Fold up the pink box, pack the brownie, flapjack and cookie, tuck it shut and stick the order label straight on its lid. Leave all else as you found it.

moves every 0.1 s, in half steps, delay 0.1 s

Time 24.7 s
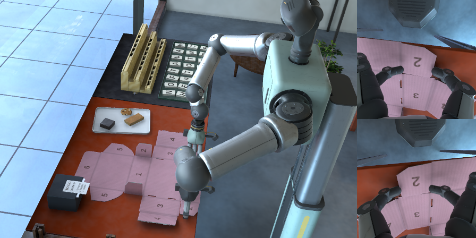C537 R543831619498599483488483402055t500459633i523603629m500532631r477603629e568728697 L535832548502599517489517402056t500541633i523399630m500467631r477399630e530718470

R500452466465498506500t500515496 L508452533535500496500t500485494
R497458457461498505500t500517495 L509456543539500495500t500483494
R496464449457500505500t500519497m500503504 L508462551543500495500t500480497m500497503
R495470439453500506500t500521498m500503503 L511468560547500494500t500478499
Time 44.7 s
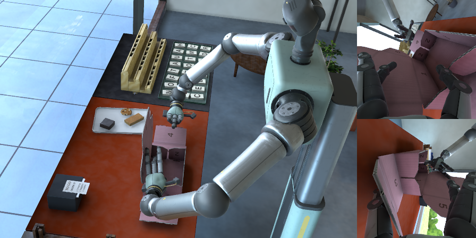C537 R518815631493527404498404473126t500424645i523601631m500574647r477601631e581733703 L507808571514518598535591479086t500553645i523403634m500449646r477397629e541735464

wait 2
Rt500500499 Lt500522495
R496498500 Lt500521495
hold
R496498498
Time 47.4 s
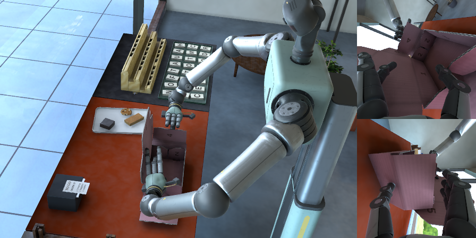C537 R517806622493510401499401490103t500442650i523563650m500563650r477563650e582737701 L507808571514518597535591478085t500552645i523403634m500449646r477397629e541735464

R497498477t500498499i500502499m500502499r500502499 Lr500498498
R498504482t500502499i500499499m500499499r500499499
R499510488498500500500t500504500i500497500m500497500r500497500 Lt500522494
R499514492t500506500i500496500m500496500r500496500
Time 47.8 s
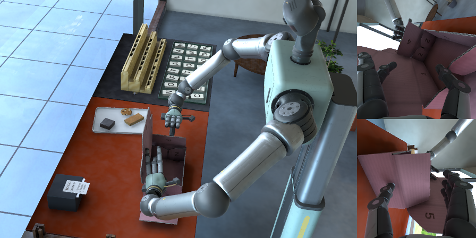C537 R516806620493508401499400492103t500442649i523563649m500563649r477563649e582739700 L507808571514518597535591478085t500552645i523403634m500449646r477397629e541735464

R499516494500500500500t500506500i500496500m500496500r500496500
R499516490504500498500t500506500i500496500m500496500r500496500
R497514488510500499500t500507499i500495499m500496499r500495499 Lr500499498
R498512484520500498500t500507499i500495500m500495500r500495500
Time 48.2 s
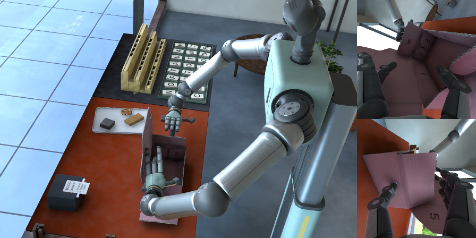C537 R516809619493512401499401488090t500450649i523558649m500558649r477558649e581739699 L507808571514518597535591478086t500552645i523403634m500449646r477397629e541735464

R498512480529500497500t500506498i500495499m500495499r500495499e484462512 Lr500499499
R499512478533500496500t500508498i500494499m500493499r500494499e482458512 Lr500497497
R496512479537500496500t500505498i500495499r500495499e485462510 Lr500496496
R498514482537498496500t500510498i500492499m500491499r500492499 Lr500496495
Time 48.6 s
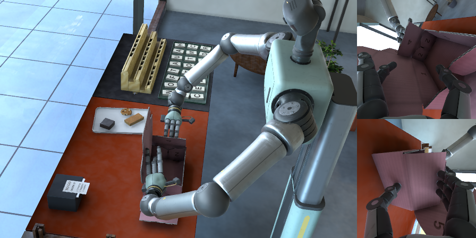C537 R516812616493535407497406465075t500458646i523551648m500551648r477550648e578731702 L507808571514518597535591478086t500552645i523403634m500449646r477399631e541735464

R498514482539498497500t500512498i500491499m500490499r500491499 Lr500496495
R499514478543500495500t500513497i500489499m500489499r500489499 Lr500496495
R499514474547500496500t500515496i500485498m500485498r500485498 Lr500496495
R499514474547500496500t500511498i500488499r500488499 Lr500496494
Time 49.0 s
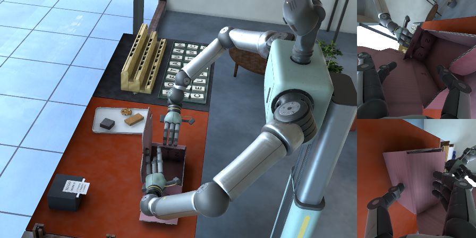C537 R516815613494562422495422438053t500468644i523539646m500539647r477539646e573724702 L507808571514518597535591478086t500552645i523403634m500449646r477399631e541735464

R499516478545500495500t500507499i500491499m500491499r500491499 Lr500495494
R498516480541498497500t500502500i500496500m500496500r500497500 Lr500494493
R498520482537498496500t500496502i500499501m500500501r500500501e450486468 Lr500496496
R498522486531500498500t500493502i500502501m500502501r500502501 Lr500497497
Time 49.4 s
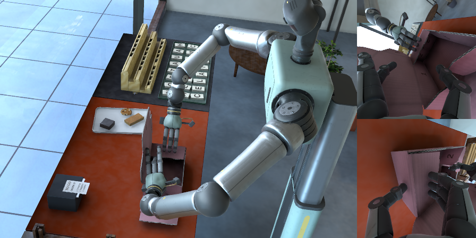C537 R515818611496584445494445416049t500467644i523534646m500534646r477534646e565720697 L507808571514518597535591478086t500553645i523403634m500449646r477398630e540734464

R499522492525500497500t500497502i500499501m500499501r500499501 Lr500498498
R502522498518500498500t500501500i500499500m500499500r500499500
R502520502512500499500t500507499i500497500m500497500r500497500 Lt500521495
R502516502506500499500t500508499 Lr500497497
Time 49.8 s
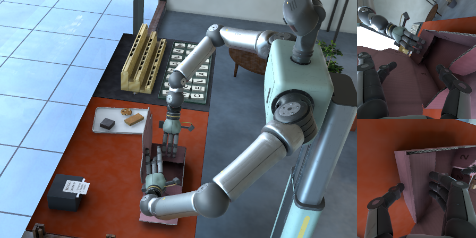C537 R515822610496589455494454411050t500467644i523535647m500534647r477534647e560720693 L507808571514518597535591478086t500553645i523403634m500449646r477399630e540734464

hold
Rt500504500i500497500m500497500
Rr500497500 Lt500520495r500496496
R502508500i500496499
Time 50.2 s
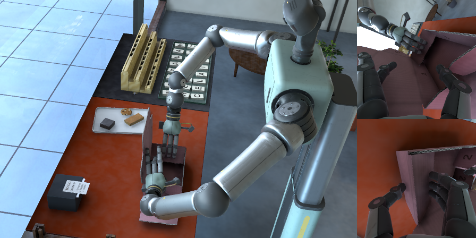C537 R515822610496589455494455411048t500468645i523534647m500534647r477534647e559720693 L507808571514518597535591478086t500553645i523403634m500449646r477398630e540734464

R502516504
R501526506 Lr500496496
R501526506506500499500i500498500
R501522506512500497500 Lr500496495
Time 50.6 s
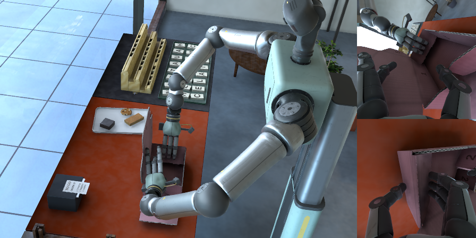C537 R516825611497590457494457410046t500470645i523533646m500533647r477533647e559721692 L507808571514518597535591478086t500553645i523403634m500449646r477397629e540734464

R501518506514500498500m500497499 Lr500498497
R500514504516500498500t500505499i500495500m500495499r500495499 Lr500496496
R499512506516500498500t500506499 Lr500496495
R500510504516500498500t500506499i500494500m500495500r500494500 Lt500519495r500496495
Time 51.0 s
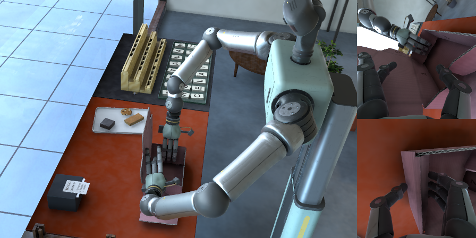C537 R516827611498594465494465407040t500473644i523531646m500531646r477531646e555722688 L507808571514518597535591478086t500553645i523403634m500449646r477398629e540734464

R500508504516502498500t500506499i500494500m500494500r500495500 Lr500496495
R500506502516502500500t500507498i500494499m500494499r500494499 Lr500496495
R500504504510500499500t500508498i500494499m500494499r500494499 Lr500496494
Rt500508498i500494499m500494499r500494499 Lr500495493
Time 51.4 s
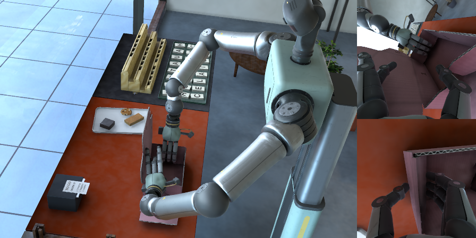C537 R516828612498596474493474404032t500477643i523527646m500527646r477526646e552721685 L507808571514518597535591478086t500552645i523403634m500449646r477398629e540734464

R500502502t500509498i500494499m500494499r500494499 Lt500520496r500494492
Rt500509498i500494499m500494499r500494499 Lr500494492
Rt500510497i500493499m500494499r500494499 Lr500493491
Rt500510497i500493499m500493499r500493499 Lr500494492
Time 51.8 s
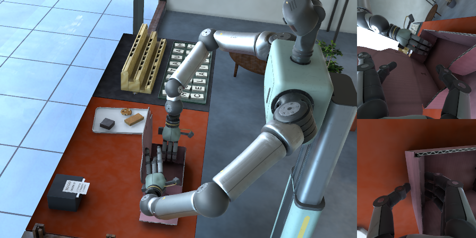C537 R516829612498597474493474404025t500480643i523523646m500523646r477523646e552721685 L507808571514518597535591478086t500552645i523403634m500449646r477395627e540734464

Rt500511497i500493499m500493499r500493499 Lr500494491
Rt500513496i500493498m500493499r500493499 Lr500493491
Rt500514495i500493498m500493498r500493498 Lr500493490
Rt500515495i500492498m500492498r500492498 Lr500493490
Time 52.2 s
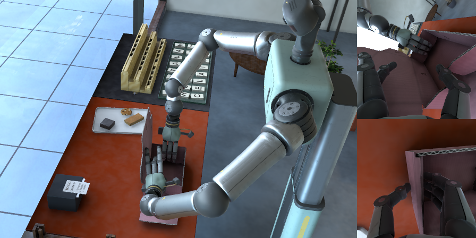C537 R516829612498597474493474404023t500481643i523522646m500521646r477521646e552721685 L507808571514518597535591478086t500553645i523403634m500449646r477393625e540734464

Rt500516495i500492498m500492498r500492498 Lr500494491
Rt500516494i500491498m500491498r500491498 L501510492t500519495r500495492
Rt500517493 L503492492506500503500r500496493
Rt500518493i500490497m500490497r500490497 L515468496506500515500r500496494
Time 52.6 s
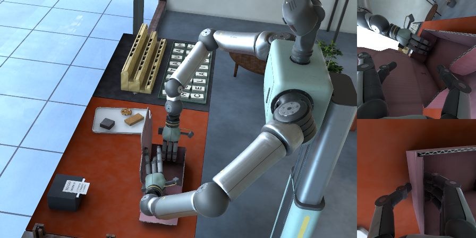C537 R515829612499597474493474404018t500484643i523520646m500520646r477520646e552721685 L506806570513518597533592478094t500561644i523403634m500449646r477391622e541733463

L530448502504500531500r500497494
Rt500518492i500489496m500488496r500488496 L554450535502502547500t500505498r500499497
L572470573501502559500t500489502r500503503
Rt500519492i500487496m500487496r500487496 L577488596498500562500t500484504r500504504e481504524
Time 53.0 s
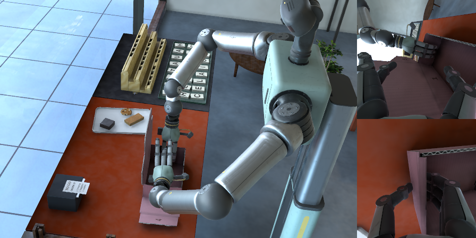C537 R516828611499597475493475404017t500485643i523519646m500519646r477519646e552721685 L516798577508521598504598479100t500567641i523403634m500449646r477393625e542727458

L575494600498500562500t500486503r500503503e475514537
Rt500520491i500487496m500487496 L573496596499500560500t500491502e478528546
L575500596499500560500e481542556
L561506598498498548500r500498498e479550570
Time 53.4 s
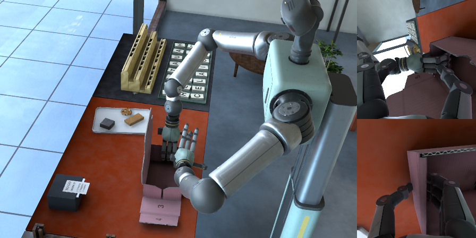C537 R515829612499597475493474404016t500485643i523519646m500519646r477519646e552721685 L531798599497523597461589477087t500554645i523403634m500449646r477398630e537733468

L546512604498500534500e479554586
L527516610500500518500r500498498e480552596
L515520611e486546599
L507522571
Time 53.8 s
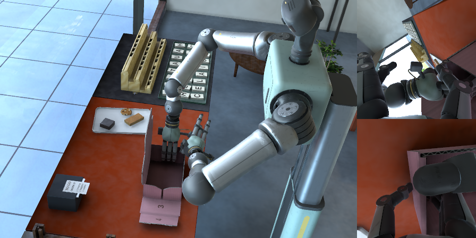C537 R515829612499597475493475404016t500485643i523519646m500519646r477519646e552721685 L538801622493523597447582477086t500553645i523403634m500449646r477398630e533744487

L503520525
L501518492
L504520482
L502526482
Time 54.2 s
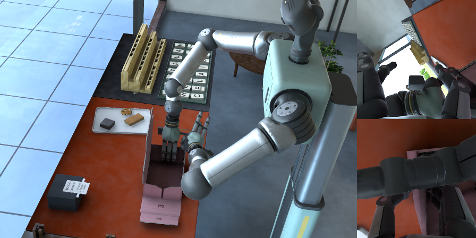C537 R515829612498597475493475404015t500485643i523518646m500518646r477518646e552721685 L538803626492523597446581477081t500548645i523403634m500449646r477398630e533746491

L500532484t500505499
L500536482t500509499
Rt500520491i500488496m500487495r500487495 L502542480t500512499
L503546476t500515498
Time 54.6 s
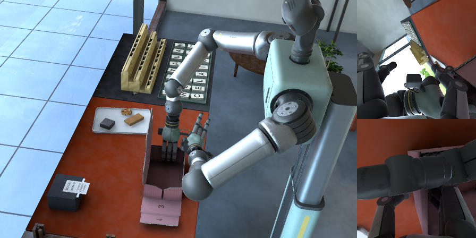C537 R515829613498597475493475404009t500488643i523514645m500514645r477515645e552721685 L537804625492523597445580476075t500542646i523403634m500449646r477398630e534746490

Rt500519491i500490497m500489496r500489496 L503550474501500492500t500518497
L503546478t500521497
Rm500491497r500490497 Lt500523496
Rt500518492i500492497m500490497 Lt500526496
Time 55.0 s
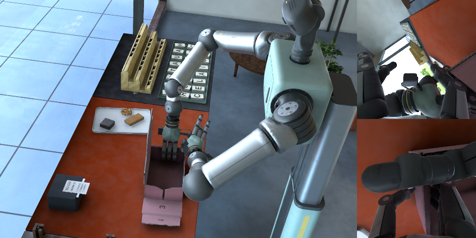C537 R516829613498597475493475404004t500490643i523511645m500512645r477512645e552721685 L537805624492524597444579476075t500541646i523403634m500449646r477398630e534746490

Rt500518491 Lt500528495
Lt500530494r500498498
Lt500532494
Lt500533493
Lt500533492
Lt500533491
R500500498500500500500 Lt500533491
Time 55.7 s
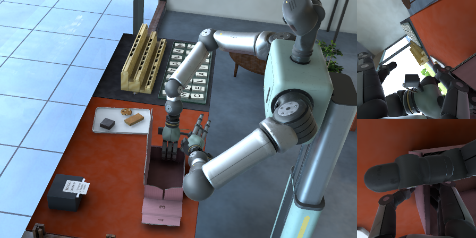C537 R516829613498597475493475404004t500490643i523511645m500512645r477512645e552721684 L538804624493523597443579477081t500547645i523403634m500449646r477399630e534746490

Rt500519491i500491497m500489496r500489496
Lt500531492
hold
R498500498 Lt500531492
hold
L497548473
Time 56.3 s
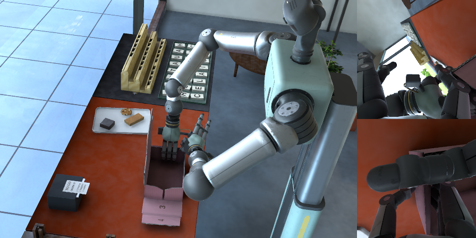C537 R516829613498597475493475404004t500490643i523512646m500512646r477513646e552721684 L538804625493523597443579477084t500550645i523403634m500449646r477399630e534746490

hold
Rt500517491m500489495
Rt500509496i500495498m500494498r500494498 L497530475
Rt500499500i500500501m500500501r500500501 L497500477
Ri500500499m500501500r500501500 L498480480
Rt500499500i500499499 L502468480
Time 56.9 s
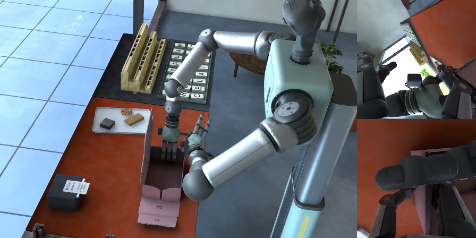C537 R515829612499597474493474404006t500490643i523514647m500514647r477513647e552721684 L538803623493525597445580475098t500564643i523403634m500449646r477399630e533744487

Rt500499500i500499499m500500499r500501499 L507468461t500510496e503478462
Rm500499499r500500499 L504470432t500494502e507466440
R506492499t500497500i500502499m500502499r500503500 L497478407t500482505e518460420
R506482499t500491501i500503499m500506500r500507501 L491482388t500484505m500497500e527454407
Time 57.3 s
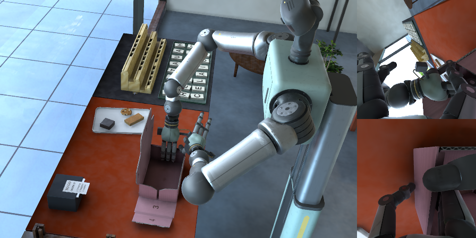C537 R515829612498597474493474404009t500488643i523518647m500515646r477514646e552721685 L538796613493523597447582477103t500570641i523403634m500449646r477399630e535738475

R502468496t500486501i500508499m500511501r500511501 L484484385503500494500t500492503m500493500e533450409
R500458500t500482501i500512500m500512501r500512501 L473490390506500485500t500501502m500490500e536454420
R500440504500498500500t500488501i500508501r500508500 L466492395507502479500t500507501m500489500e537456430
R499416506500494500500t500497501i500501501m500501500r500500499 L464494397507502477500t500509501m500489500e538462440
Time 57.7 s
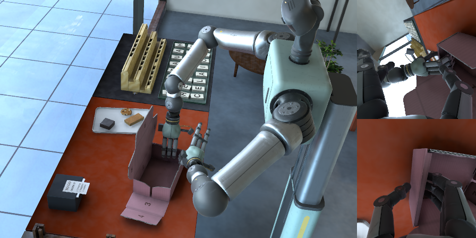C537 R515821612498597475493475403034t500473645i523526646m500525647r477526647e552716687 L533794588494521598453586479103t500562645i523403634m500441647r477399630e543728457

R499420478502494500500t500501500i500501500m500499500r500499500 L464494397507502477500t500510500m500489500e539466448
R502450432506498499500t500505499i500498499m500497499r500497499 L464494395507500479500t500509500m500491500e540472454
R505490410506500499500t500502500i500498500m500499500r500499500 L465498393500500480500e546476455
R502524418506500499500i500500501 L469504389492498479500t500504500m500498500
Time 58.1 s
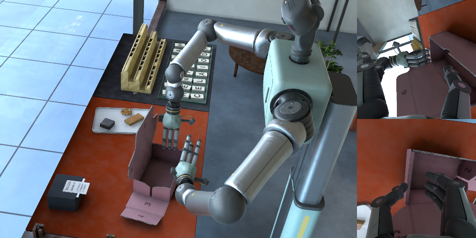C537 R515808604499597477496477403034t500473645i523527646m500525646r477525646e546711680 L525793566498518598468593483126t500573645i523403634m500427647r477398630e553720445

R503558442t500503499i500498500m500498500r500498500 L473506394486498480500
R502582464t500501500m500499500r500499500 L472506398482498480500
R502582484500500502500i500499500r500501500 L472506400482498480500
R502562496t500504500i500498500m500498500r500499500 L472506400482498480500
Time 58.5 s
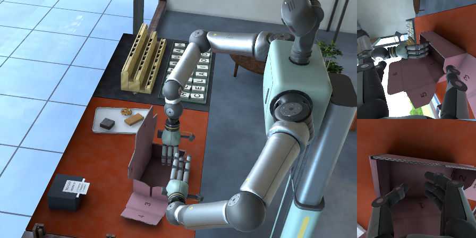C537 R515821592500598479495480402031t500475644i523525646m500524646r477524646e542721669 L518795542500528596483595473126t500576645i523403634m500426647r477398630e563713438

R504544498t500501500m500499500 L472512402484498482500
R502538500t500501500r500499500e499516488 L473520410484498484500
R502528502t500499500i500499500 L479544437488498486500
R502512502t500498501 L489576471
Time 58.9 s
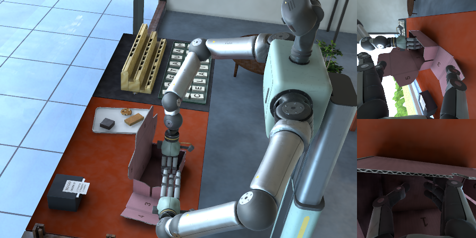C537 R516831592499598480495480402027t500478644i523524647m500523646r477523646e542724667 L512799521503539592496592461126t500576645i523403634m500426647r477398630e564710437

L497574496496500498500
Rt500496502 L500536502
R502510500t500495502 L500506502e491500505
hold
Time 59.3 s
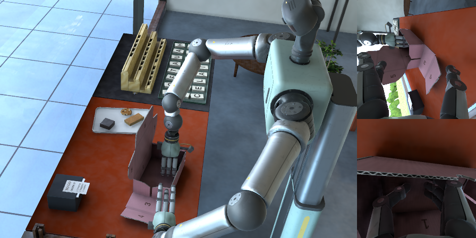C537 R516831592499598480495480402027t500478643i523523646m500523646r477523646e541724667 L511811519504540591499591460126t500576645i523403634m500426647r477398630e559715440

Rt500494503
Rt500494503
Rt500493503
Rt500493503
Rt500492503 L500496504
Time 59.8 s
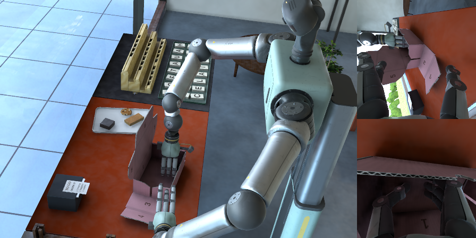C537 R516831592499598480495480402028t500477644i523523646m500523646r477523646e541724666 L512810519504541591498591459126t500576645i523403634m500426647r477398630e559715440

hold
Rt500492503
hold
Rt500491503
L492498503500504500500
Rt500491503 L456498511500514500500
